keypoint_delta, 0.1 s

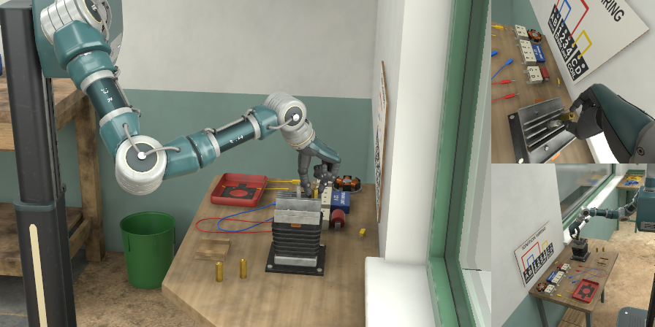R 157 646 1534, -3 100 -3, 85 4 52, 8, tips 15 30 124, 16 63 125, 7 43 67, -10 42 59, -22 40 54. Base. Camera 829, 0 36 93, 100 0 0

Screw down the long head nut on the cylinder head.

R498501496519500500495498512t500500500i499501500m500498504r500498504l501499502 B500500500
